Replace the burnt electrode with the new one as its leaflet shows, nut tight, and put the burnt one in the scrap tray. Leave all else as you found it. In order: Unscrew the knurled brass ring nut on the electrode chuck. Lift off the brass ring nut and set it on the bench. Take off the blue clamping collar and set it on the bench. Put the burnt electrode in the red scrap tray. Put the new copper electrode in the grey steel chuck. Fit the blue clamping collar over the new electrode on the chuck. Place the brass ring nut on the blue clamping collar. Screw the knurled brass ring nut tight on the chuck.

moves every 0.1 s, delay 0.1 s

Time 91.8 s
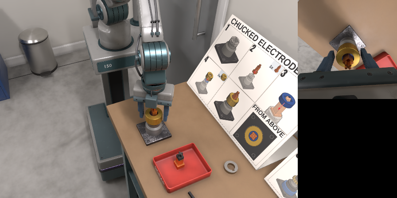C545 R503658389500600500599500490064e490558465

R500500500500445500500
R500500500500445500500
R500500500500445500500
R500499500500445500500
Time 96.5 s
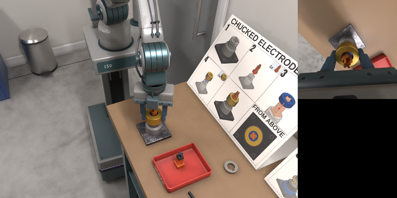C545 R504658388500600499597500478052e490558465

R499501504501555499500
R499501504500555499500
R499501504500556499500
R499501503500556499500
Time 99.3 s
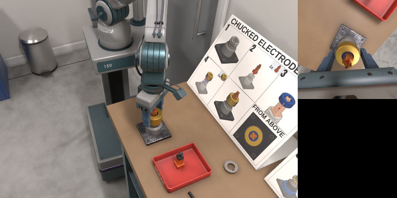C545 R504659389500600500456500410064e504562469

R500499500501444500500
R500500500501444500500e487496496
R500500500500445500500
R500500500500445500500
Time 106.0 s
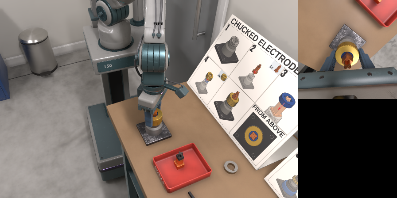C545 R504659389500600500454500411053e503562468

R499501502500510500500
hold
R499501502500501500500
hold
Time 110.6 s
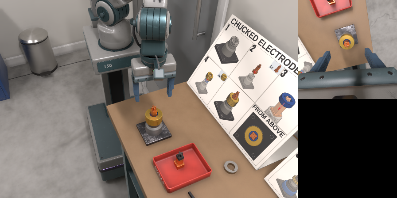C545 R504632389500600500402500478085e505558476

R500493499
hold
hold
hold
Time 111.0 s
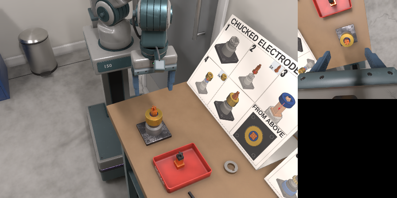C545 R504629389500600500402500478085e505558476

hold
hold
hold
hold
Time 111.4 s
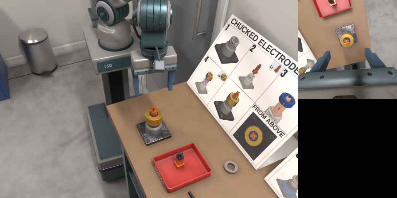C545 R504629389500600500402500478085e505558476

hold
hold
hold
hold
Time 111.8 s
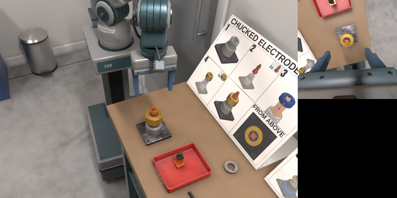C545 R504629389500600500402500478085e505558476

done
